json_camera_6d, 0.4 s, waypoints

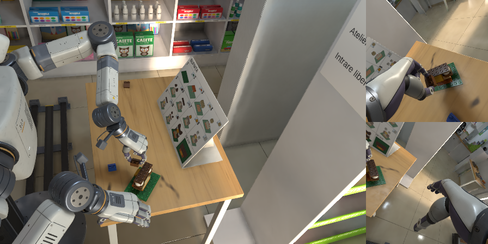R -161 255 794, -12 68 72, 96 -10 26, 96, tips 15 -12 123, 21 106 124, 4 106 125, -13 107 122, -28 104 102. L -177 143 1098, -13 67 73, -98 -22 3, 15, tips 15 -26 124, 16 -66 125, 7 -45 63, -10 -43 56, -22 -42 51. Base. Camera 1035, 12 -68 -72
{"right": {"position": [-0.161, 0.255, 0.794], "rotation": [-0.250, -0.727, 0.639, 0.960, -0.102, 0.261], "gripper": 0.096, "thumb": [0.015, -0.012, 0.123], "index": [0.021, 0.106, 0.124], "middle": [0.004, 0.106, 0.125], "ring": [-0.013, 0.107, 0.122], "little": [-0.028, 0.104, 0.102]}, "left": {"position": [-0.177, 0.143, 1.098], "rotation": [-0.183, 0.705, -0.685, -0.975, -0.219, 0.034], "gripper": 0.015, "thumb": [0.015, -0.026, 0.124], "index": [0.016, -0.066, 0.125], "middle": [0.007, -0.045, 0.063], "ring": [-0.010, -0.043, 0.056], "little": [-0.022, -0.042, 0.051]}, "base": [0.000, 0.000, 0.000]}

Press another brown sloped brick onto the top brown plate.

{"right": {"position": [-0.161, 0.255, 0.795], "rotation": [-0.250, -0.728, 0.638, 0.960, -0.102, 0.261], "gripper": 0.096, "thumb": [0.015, -0.012, 0.123], "index": [0.021, 0.106, 0.124], "middle": [0.004, 0.106, 0.125], "ring": [-0.013, 0.107, 0.122], "little": [-0.028, 0.104, 0.102]}, "left": {"position": [-0.157, 0.185, 1.060], "rotation": [-0.381, 0.643, -0.664, -0.917, -0.354, 0.183], "gripper": 0.001, "thumb": [0.017, -0.046, 0.118], "index": [0.018, -0.046, 0.119], "middle": [0.007, -0.045, 0.063], "ring": [-0.010, -0.043, 0.056], "little": [-0.022, -0.042, 0.051]}, "base": [0.000, 0.000, 0.000]}
